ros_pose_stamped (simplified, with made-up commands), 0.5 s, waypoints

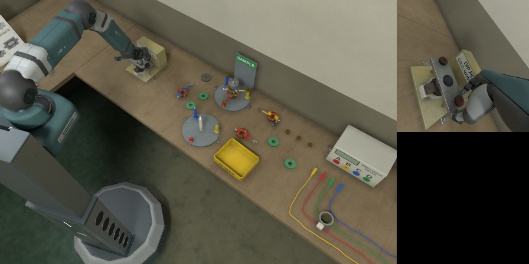R 685 -54 89, 2 -14 -99, 100 9 1, 27, tips 15 17 124, 15 76 126, 6 43 74. Base. Camera -320 -703 1279, 49 19 -85, 29 -95 -5
pose: {position: {x: 0.6851, y: -0.0544, z: 0.0887}, orientation: {x: 0.675, y: 0.735, z: -0.046, w: 0.054}}
gripper: {position: 0.0273}
thumb: {thumb_x: 0.0151, thumb_y: 0.0175, thumb_z: 0.1243}
index: {index_x: 0.0148, index_y: 0.0761, index_z: 0.1257}
middle: {middle_x: 0.0064, middle_y: 0.0433, middle_z: 0.0739}
base: {forward: 0.0000, left: 0.0000, turn_left: 0.000}

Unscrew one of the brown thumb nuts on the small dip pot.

pose: {position: {x: 0.6771, y: -0.0490, z: 0.0890}, orientation: {x: 0.742, y: 0.671, z: 0.000, w: 0.002}}
thumb: {thumb_x: 0.0150, thumb_y: 0.0176, thumb_z: 0.1243}
index: {index_x: 0.0147, index_y: 0.0764, index_z: 0.1258}
middle: {middle_x: 0.0064, middle_y: 0.0439, middle_z: 0.0734}
